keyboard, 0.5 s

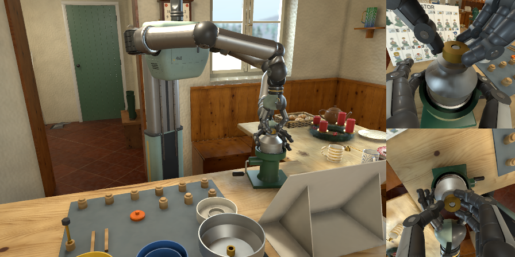R 325 367 1090, -1 100 -4, -100 -1 2, 29, tips 0 -21 144, 23 15 144, 0 26 147, -23 15 144. L 323 435 1094, -11 33 -94, -99 0 12, 84, tips 0 53 145, 23 -78 145, 0 -49 147, -23 -78 145. Base. Camera 607, -1 31 95, 100 2 0

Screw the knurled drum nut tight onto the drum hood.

R> e56 l2 x15 thumb 0 -3 3 index 0 1 1 middle 0 -1 0 ring 0 1 1 L> x15
